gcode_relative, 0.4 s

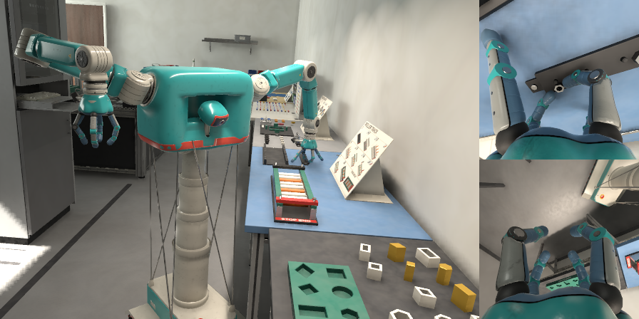R 300 -488 301, 0 0 -100, 45 89 0, 49, tips 0 -31 123, 31 0 123, 0 31 123, -31 0 123. L 1 706 8, 1 1 -100, -96 29 0, 19, tips 0 16 111, 92 0 112, 0 -17 111, -91 0 113. Base. Camera 1328 -810 559, -75 60 -27, 61 79 6

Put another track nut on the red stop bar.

T2 G91 G1 X0.0 Y0.0 Z0.0 A0.0 B0.0 C0.0 S4.6
T2 M100 (thumb) 0.0 -5.7 0.0
T2 M100 (middle) 0.0 5.2 0.2
